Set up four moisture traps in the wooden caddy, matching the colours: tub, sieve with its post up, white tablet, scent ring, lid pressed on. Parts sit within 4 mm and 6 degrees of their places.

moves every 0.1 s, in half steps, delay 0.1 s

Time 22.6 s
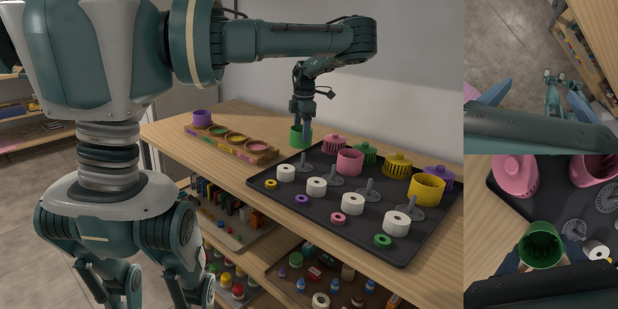C527 R553606495500600500513500401074e564523426 L372565494500600500599500484110e310488457

R410484547
R408484548
R406484549
R410486547
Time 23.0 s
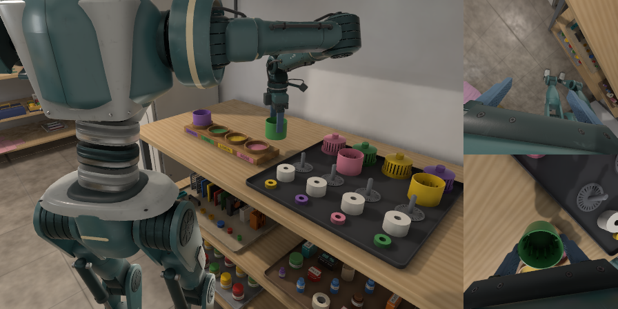C527 R533603505500600500513500401074e560522440 L372565494500600500599500484110e310488457

R408484548
R408484548e456496573
R408486548e450492573
R408486548
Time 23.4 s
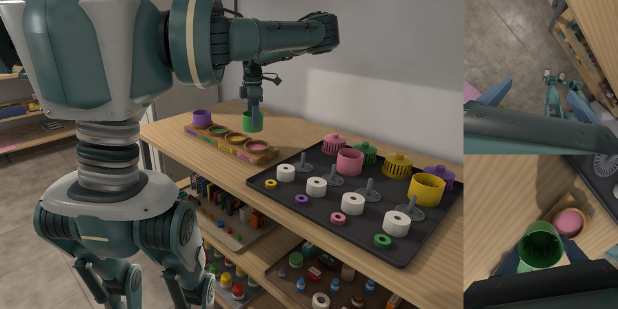C527 R513600515500600500513500401074e552522455 L372565494500600500599500484110e310488458

R410492547
R415498545
R434510534
R461518520503500501500
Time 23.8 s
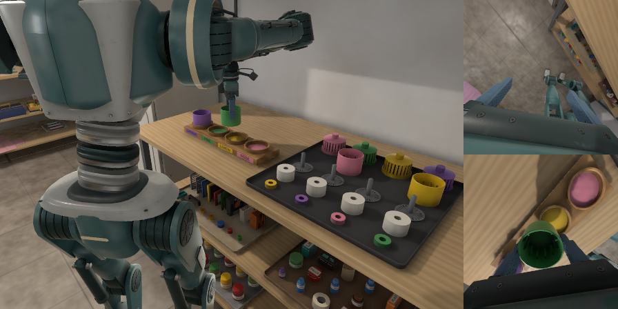C527 R493598525500600500513500401074e539522469 L372565494500600500599500484110e310488457

R482514508
hold
R500500500
hold
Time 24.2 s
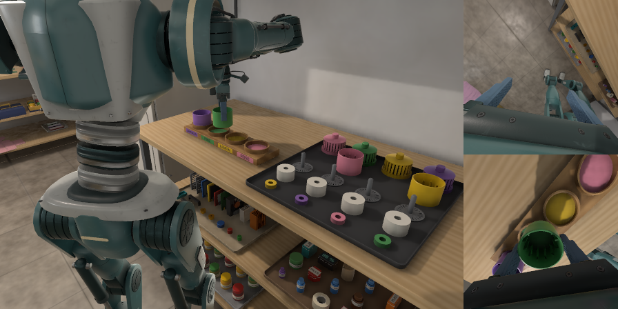C527 R488600527499600501513501401074e535524472 L372565494500600500599500484110e310488457

R499502503
R488508517
R474516529499500498500
R475528527
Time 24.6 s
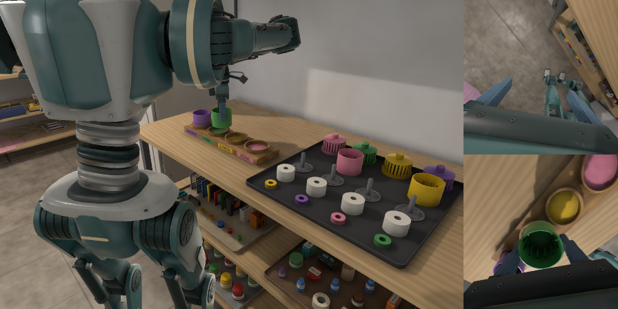C527 R486602529499600501513501401074e534524473 L373564494500600500599500484110e310488457

R483540516
R494542507
R501536502
R502522499
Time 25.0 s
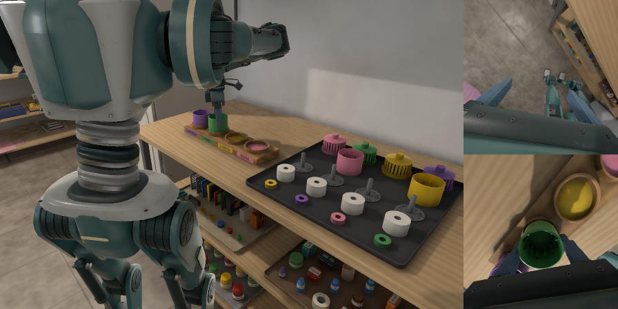C527 R483610533500600500513500401074e527529477 L372565494500600500599500484110e310488457

R500506500499502498500
hold
hold
R499504498500500500510
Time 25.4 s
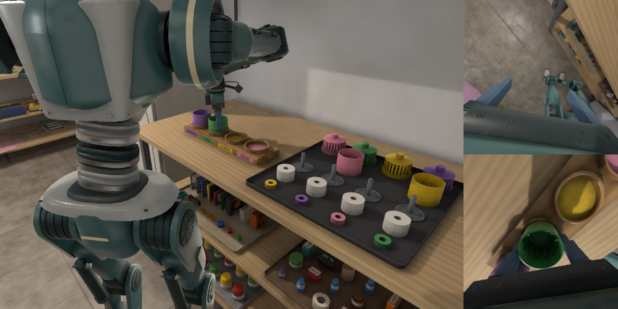C527 R483611533500600500512500401074e527530477 L372565494500600500599500484110e310488457

hold
hold
hold
R500494500500500500510
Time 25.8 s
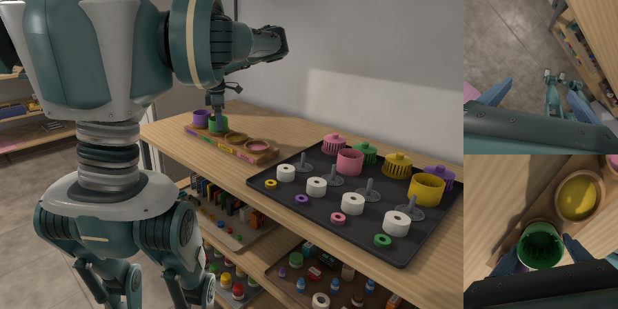C527 R483612533500600500512500401084e527530477 L372565494500600500599500484110e310488457

R500476500
R504454498
R518436487
R538428472
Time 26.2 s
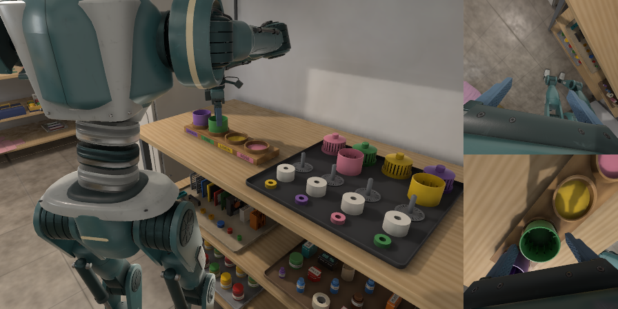C527 R483605532500600500512500401094e528528477 L372565494500600500599500484110e310488457

R563448454e566460452
R582474439
R590494431
R589504429
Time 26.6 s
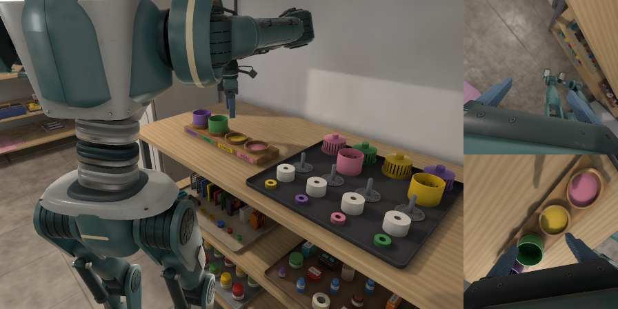C527 R498596522500600501512501401094e541520467 L372565494500600500599500484110e310488458

R588506432
R590506431
R589506434
R590506431
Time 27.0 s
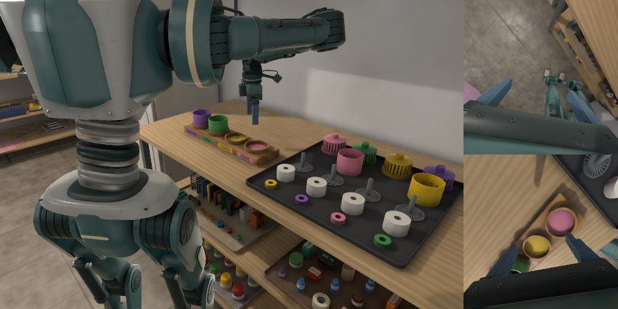C527 R517597507500600501512501401094e556520449 L372565494500600500599500484110e310488458

R590506431
R588506432
R588506432
R590506431
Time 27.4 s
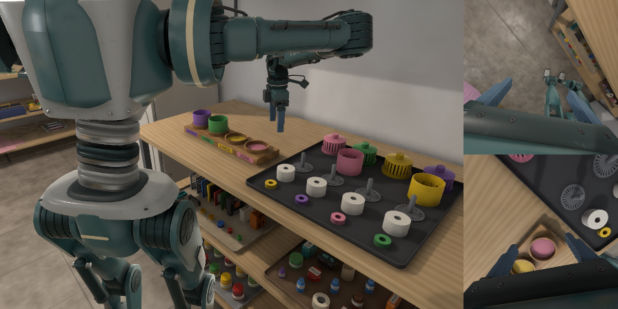C527 R537598492500600501512501401094e564520428 L372565494500600500599500484110e310488458

R586504433
R590504431
R590506431
R589506434
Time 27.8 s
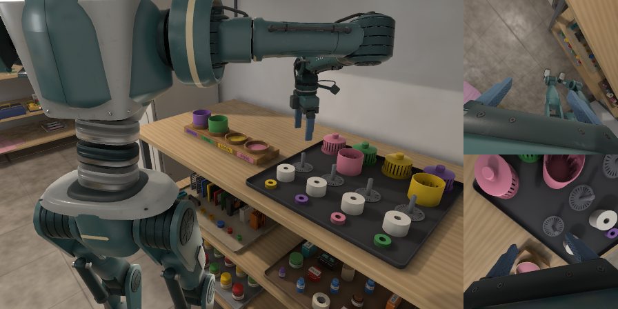C527 R556599478500600501512501401094e566521408 L372565494500600500599500484110e310488458

R589504434e488506435
R590504431e485508439
R587506430e485512447
R588506432500498500500
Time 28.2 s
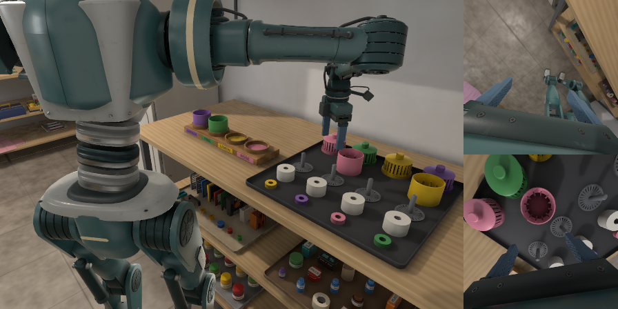C527 R575600464501600501512501401094e564522394 L372565494500600500599500484110e310488457

R588506432
R590506431498500501500
R588504432
R588504432
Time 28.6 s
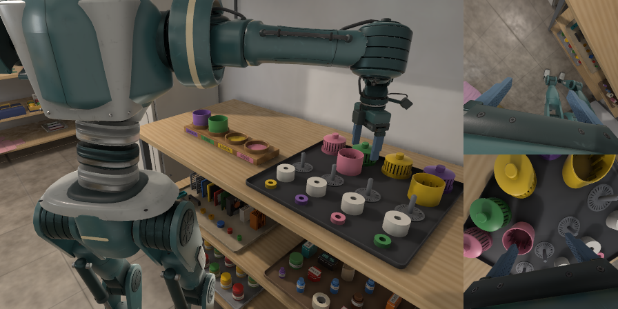C527 R595601449500600501513501401094e562522386 L372565494500600500599500484110e310488457

R588506432
R587506434e501506508
R587508434e506508519
R580510440
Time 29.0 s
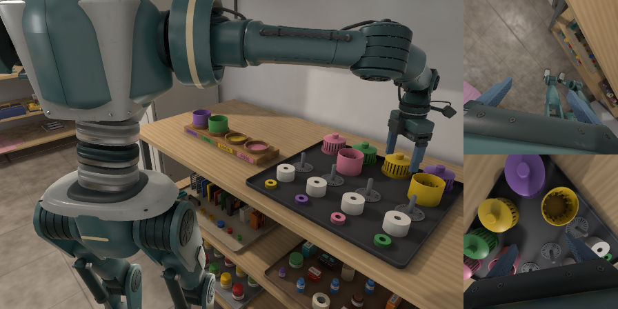C527 R614603435500600500513500401094e562523385 L372565494500600500599500484110e310488457

R565514451
R544516467
R523510483
R508502494502500499500
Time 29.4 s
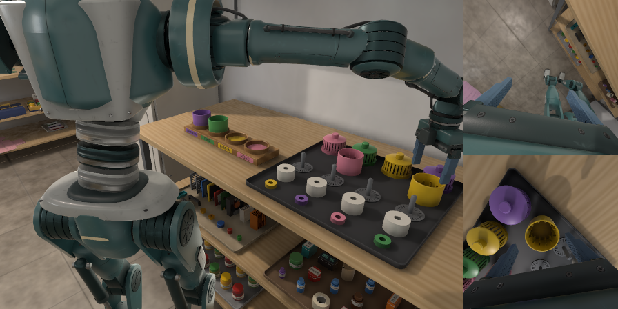C527 R627606425500600500513500401094e564523393 L372565494500600500599500484110e310488457

hold
hold
R500522500
R500544500
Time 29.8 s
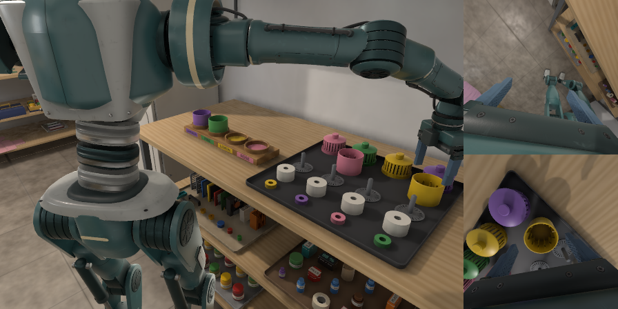C527 R627606425500600501513501401094e564523393 L372565494500600500599500484110e310488457

R500552500
R502546499
R502528499
R500510500
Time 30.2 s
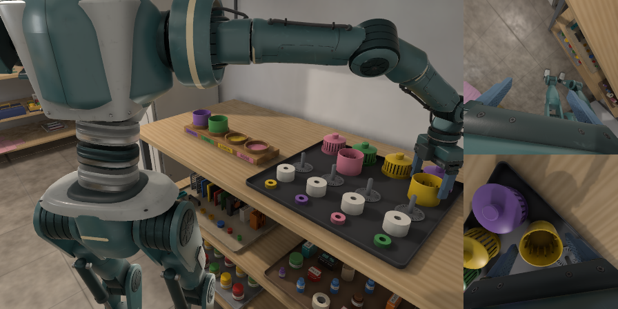C527 R627617425500600501513501401094e565524402 L372565494500600500599500484110e310488457

hold
R500500500500500500476
hold
hold
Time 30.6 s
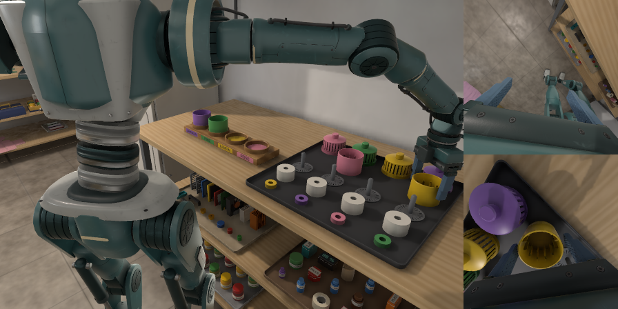C527 R627617425500600501513501401084e565524403 L372565494500600500599500484110e310488457

hold
R498496501
R498478501
R493456503501500502495
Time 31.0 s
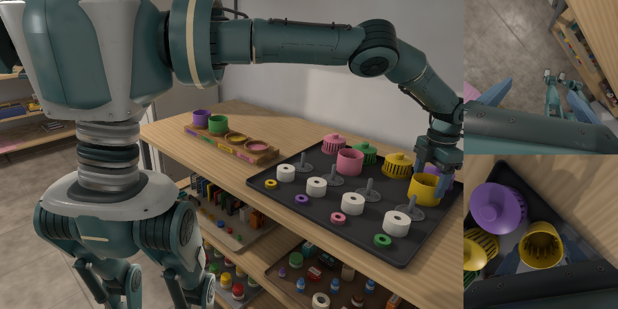C527 R627617425500600501513501401074e565524403 L372565494500600500599500484110e310488457

R474436516e487484433 Le500500500
R453426532e483482424
R434434548
R420458560499500498500
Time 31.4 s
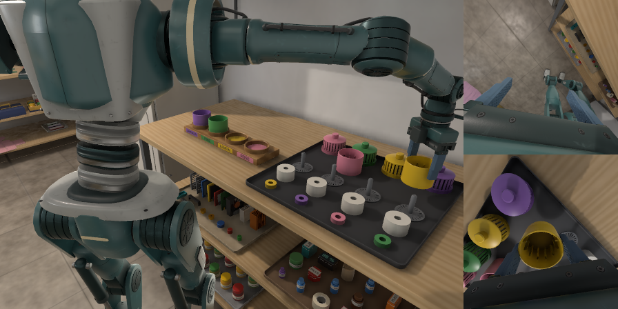C527 R620603429500600501513501401074e563521390 L372565494500600500599500484110e310488457

R409484565
R407496566
R408500568
R406500569e505502506
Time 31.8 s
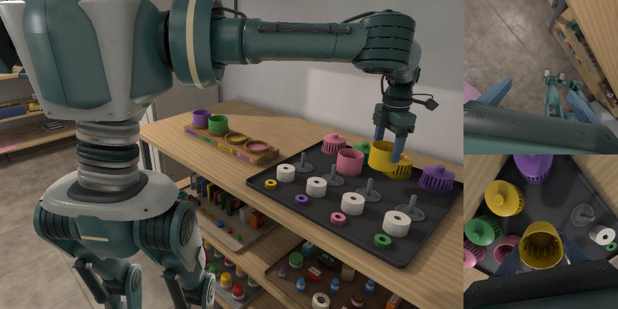C527 R600599443501600500513500401074e561519383 L372565494500600500599500484110e310488457

R407500566e506508513
R405498567
R407498566
R405500567
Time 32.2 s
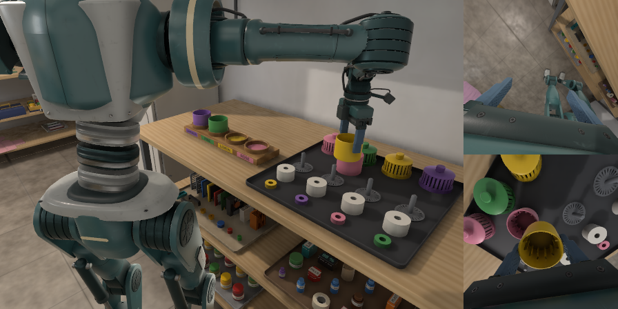C527 R580599457500600501513501401074e562520386 L372565494500600500599500484110e310488457

R407500566
R409498565
R409498565
R407500566502500499500
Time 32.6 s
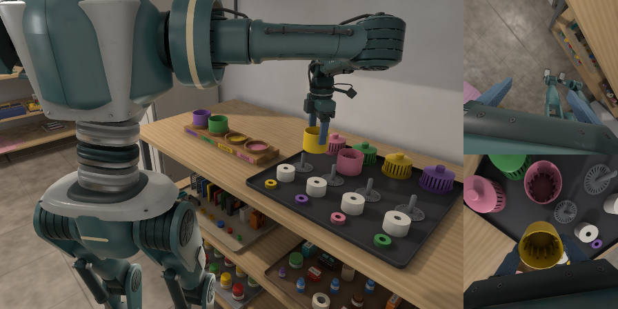C527 R560599471500600501513501401074e565521397 L372565494500600500599500484110e310488457

R407500566
R405498567e502506591
R410498567e494504595
R410498567e489502597
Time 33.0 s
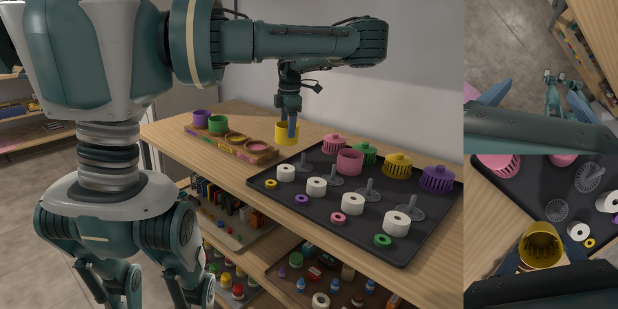C527 R539599485500600501513501401074e566523414 L372564494500600500599500484110e310488457

R407500566
R407498566
R406500564
R413504561
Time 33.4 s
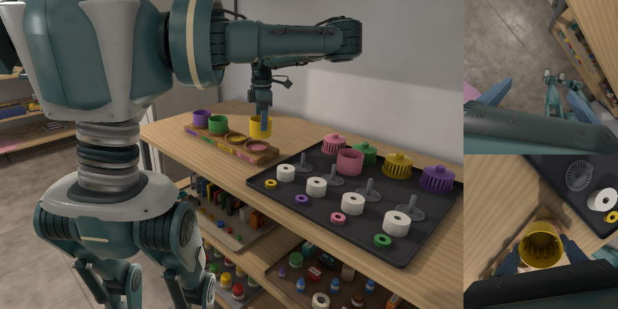C527 R519598499500600501513501401074e562524436 L372565494500600500599500484110e310488457

R430510549
R453512532
R477508517
R492502506
